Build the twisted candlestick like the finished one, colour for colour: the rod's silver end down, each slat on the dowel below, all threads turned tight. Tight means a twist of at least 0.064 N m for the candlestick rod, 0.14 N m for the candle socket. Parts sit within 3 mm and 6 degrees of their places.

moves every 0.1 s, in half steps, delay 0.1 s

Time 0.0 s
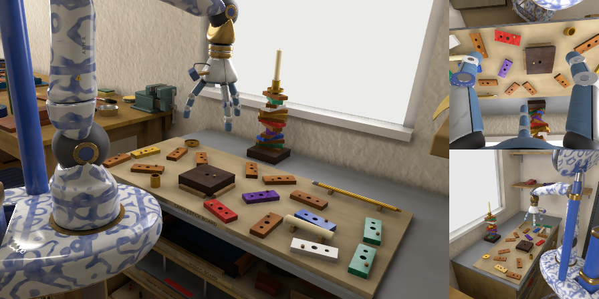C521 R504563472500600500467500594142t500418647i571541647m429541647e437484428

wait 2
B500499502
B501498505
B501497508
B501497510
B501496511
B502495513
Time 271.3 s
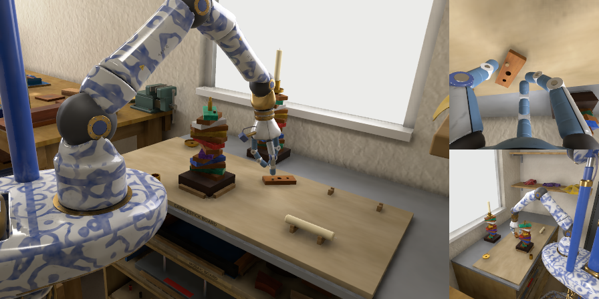C521 R545610509516599502487500599035t500444647i509505647m491505647e486497465

R497542498
R496528500
R498514499
hold
R500500500
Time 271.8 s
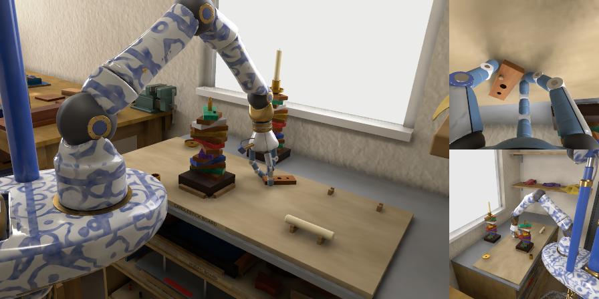C521 R544618508515599502487500599035t500444647i509505646m491505646e488501467

hold
hold
hold
Rt500521500i498499500m502499500
hold
Rt500520499
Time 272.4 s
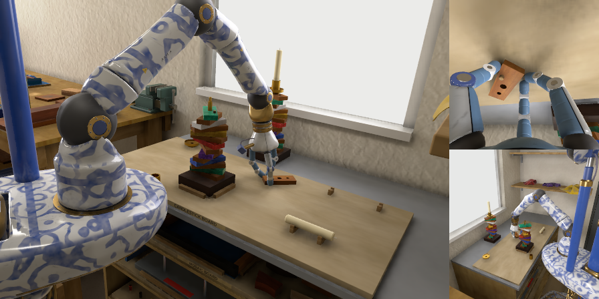C521 R544618508516599502487500599028t500453648i508505647m492505647e488501467

Rt500521497i498496500m501498500
Rt500523495i497493498m502494499
Rt500525493i497488497m503490498
Rt500525492i495484494m504485495
Rt500525492i493482492m506483493
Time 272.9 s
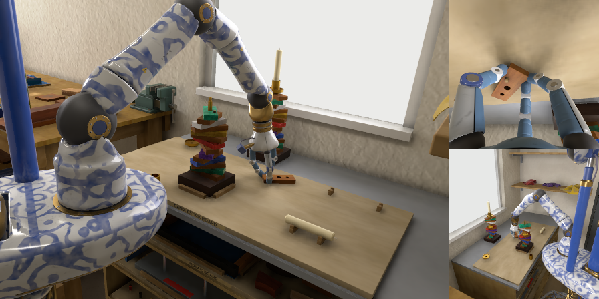C521 R544618508516599502487500599026t500461648i508510648m492509648e488501467

Ri492482491m507483492
hold
hold
R500490500
R502474501
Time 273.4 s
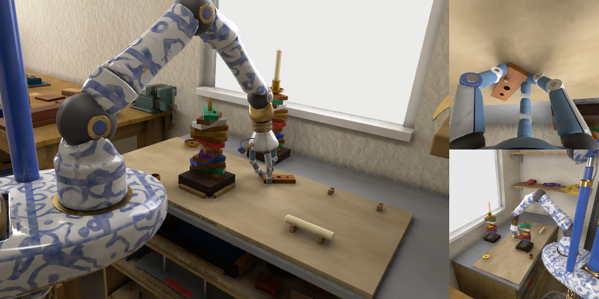C521 R544617508515599502487500599025t500460648i507509648m493508648e488501467

R504446500502502501500
R507424500500508500500
R515404503500518500500
R519392508501526498500
R516386508501534498500
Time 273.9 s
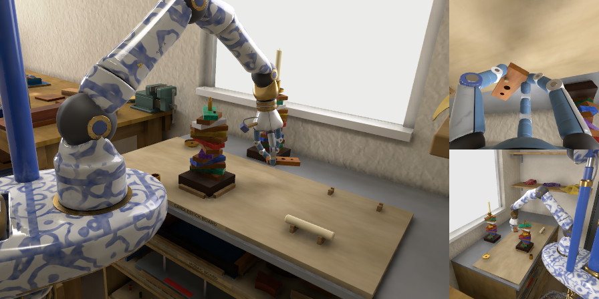C521 R547596509516599501498499600025t500460648i507509648m493508648e483494462

R508384505500540500500
R487388501500546500500
R466390497501548498500
R445400493499546497500
R430408490498546499500
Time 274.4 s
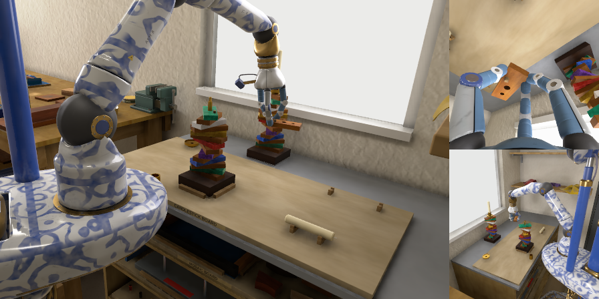C521 R543569509517598496534498594025t500460648i507509648m493508648e475487460

R419418488498544499500
R412426486500542500500
R410428485499540502500
R407428485499538502500
R407430485497536501500
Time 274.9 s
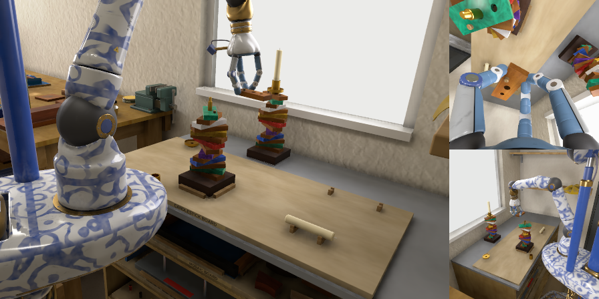C521 R519546505515598489570497571025t500460648i507509648m493508648e457476449

R408432483497534501500
R418440487499528502500
R431448489499522502500
R451462492497516501500
R469478497497508501500
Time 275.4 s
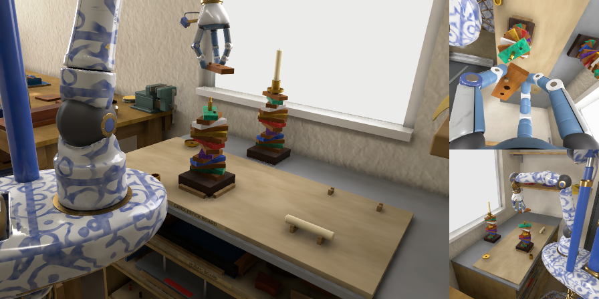C521 R499530501512598485585497553025t500460648i507509648m493508648e449472441

R487492499
hold
hold
hold
R501510503
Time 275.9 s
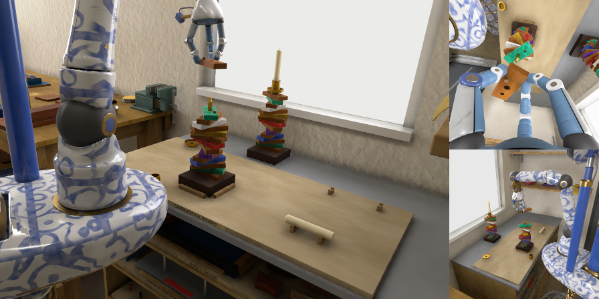C521 R497529501512598484585498552025t500460648i507509648m493508648e449472440

R501524503
R501546503
R501564503502502501500
R500570504
R501568503
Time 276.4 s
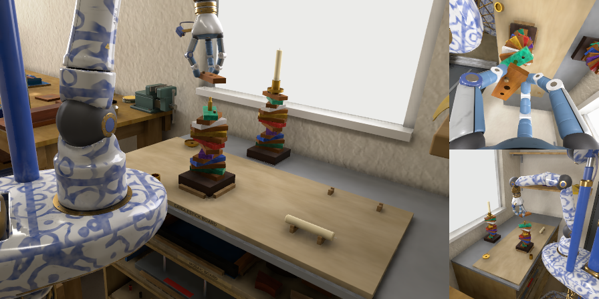C521 R497541502511598485586498551025t500460648i507509648m493508648e449472441

R500558500
R500546500
R500530500
R500518500
R500508500
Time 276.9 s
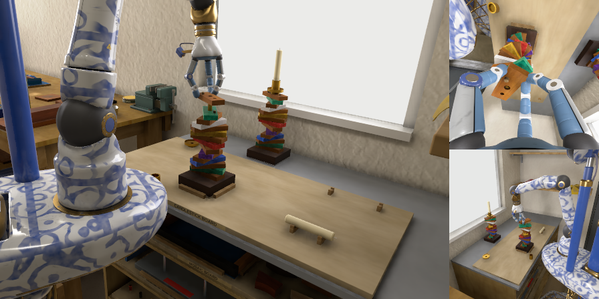C521 R497554502511598485586498551025t500460648i507509648m493508648e450473443

hold
hold
hold
R500506500502498501500
R501512498503498502500
R501514498503498502500
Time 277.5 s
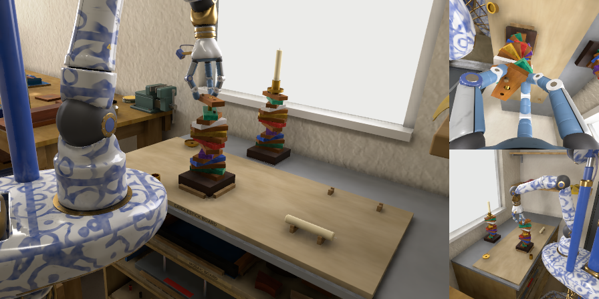C521 R497555502511598485586498552025t500460648i507509647m493508648e450473443

R499514497503498502500
R499514497502500501500
R500512500
R502510501498504499500
R502508501
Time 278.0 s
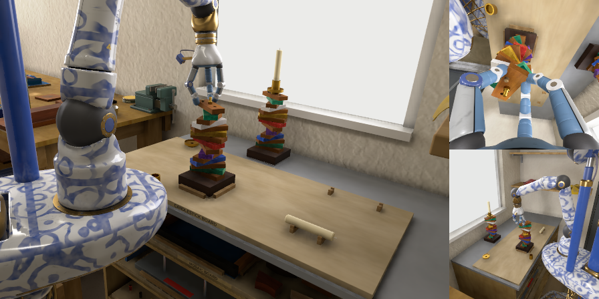C521 R497559502510599487585498552025t500460648i507509647m493508648e451473443

R500504500498502499500
hold
R500500500
hold
Rt500506499i500496499m500497499
Rt500502500i500499500m500499500
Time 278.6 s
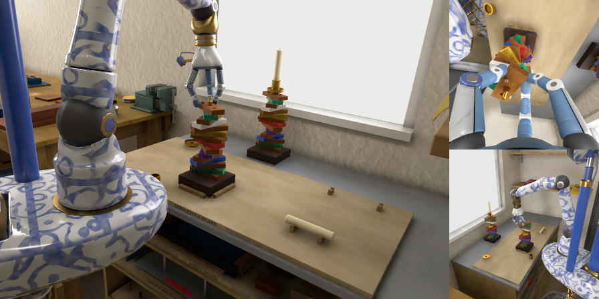C521 R497560502510598486586498551027t500459648i507509648m492508648e451473444

Rt500499500i501500500m499500500
Ri501500500m499500500
Rt500499500i502500500m498500500
Rt500499500i502501500m497501500
R500498500t500496499i507502499m493503499
R497488505t500491499i517506499m484507499
R492478516t500488498i524510499m477511499
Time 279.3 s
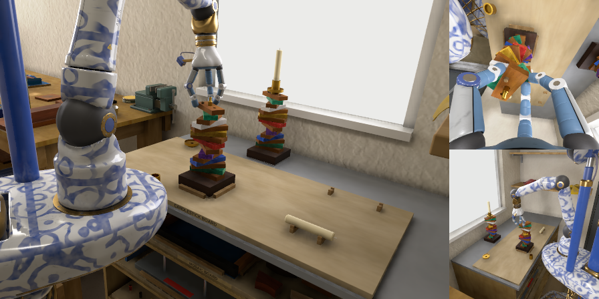C521 R497559502510598486586498551036t500455648i512511647m488511647e451473444

R481480540t500486499i526512500m475512500
R472492565502498501500t500485500i523512500m477511500e497512541
R473526585503492502500t500488500i517509500m483508500
R478562593505488503500t500494499m490505499
R481580595507486504500t500500499
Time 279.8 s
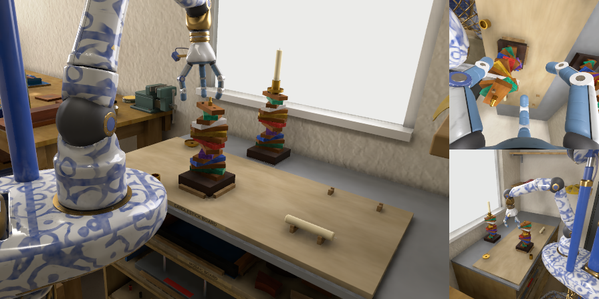C521 R491562520509599488584499555098t500434647i545527647m455526647e452478457

R481580595507486504500t500503500
R480580597508484505500t500504501
R483580596508482505500t500505500
R482580593508482505500t500505500
R481582595508482505500t500505500i500499500
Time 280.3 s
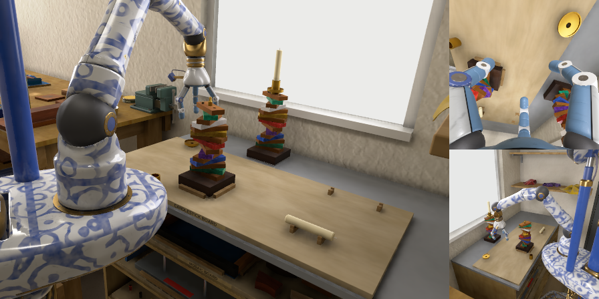C521 R486582543506600493576500565097t500439647i547528647m453527646e455489473

R483582596508484505500t500504500
R481580595507486507500t500504500
R484572587508488505500t500504500
R486564577507490504500
R490546556505492503500
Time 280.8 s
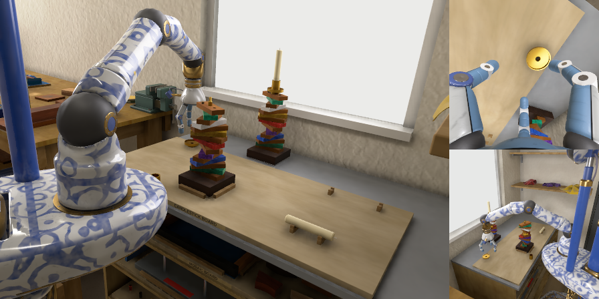C521 R481602567501600498567501574093t500445647i547527647m453527646e459512492

R494530534
R497514515
hold
hold
hold
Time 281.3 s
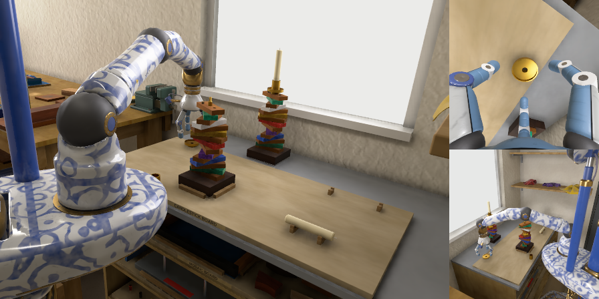C521 R479608574500600500565500576092t500446647i547527647m453527646e460523498

hold
R502508501t500502500i498499500m503498500
R502518501t500507500i493496500m505497500
R502532501t500509500i492495500
R502542501t500505500i496498500m505497500
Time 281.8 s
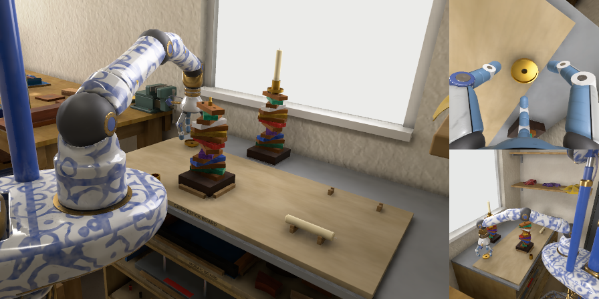C521 R480610574500600500565500576084t500450647i543525647m456525646e460524498

R502538501t500504500i496498500m504497500
R500524500t500503500i496498499m504498500
R500512500t500508499i490494498m509495499
Rt500501500i499500500m501500500
Rt500498500
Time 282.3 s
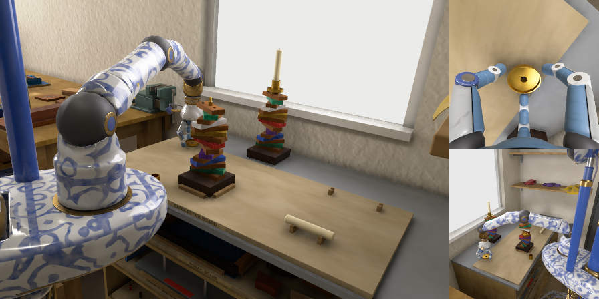C521 R480618574500600500565500576066t500459646i535520646m464521646e460529499

hold
Ri502501500
hold
Rt500505500i496497500m504497500
hold
Rt500505500
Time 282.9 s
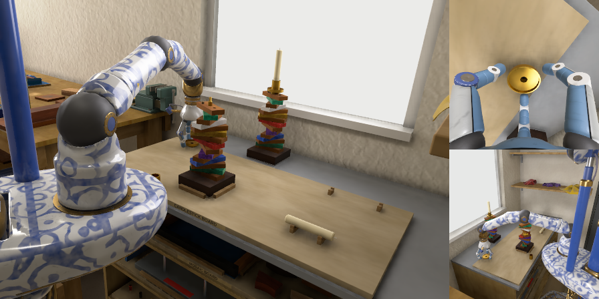C521 R480617574500600500565500576066t500459647i535520647m464521646e460529499

Rt500505500i495498500m504498500
Rt500505500i495498500m504498500
Rt500505500i495498500m504498500
Rt500505500i495497500m504498500
Rt500499500i500499500m504498500
Rt500504499i495497498m505497499
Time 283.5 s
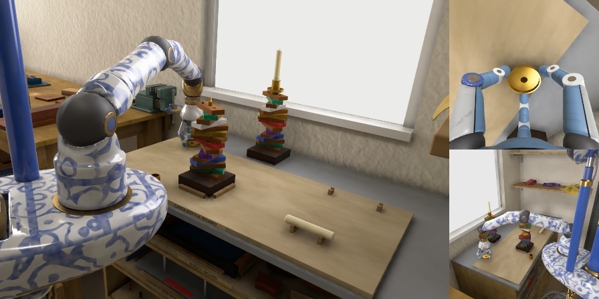C521 R480617574500600500565500576055t500464647i530517647m469518647e460528499

Rt500508497i489494496m510494497
Rt500513496i485491494m513492495
hold
Ri486491495
Rm513493496
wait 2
R501486498
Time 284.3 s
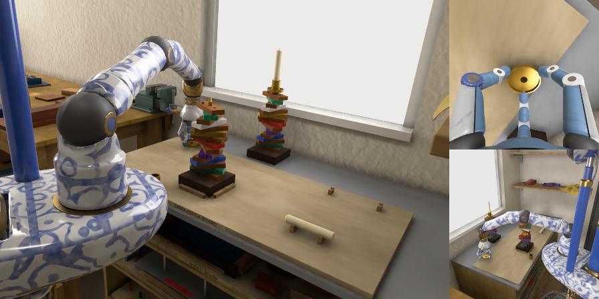C521 R480618574500600500565500576052t500466646i529517646m470517646e460529499

R500470496
R503446488
R505426477500502500500
R508410458500506500500
R512404441498510499500
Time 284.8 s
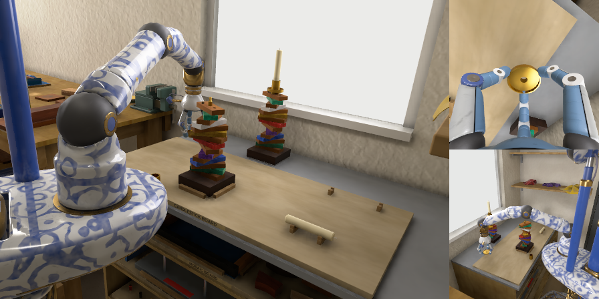C521 R481605571500600501566500575052t500466646i529517646m470517646e460520496

R514400435498510499500
R514400435500510500500
R515402433499512502500
R516400432497514501500
R515402433497514501500i487490496
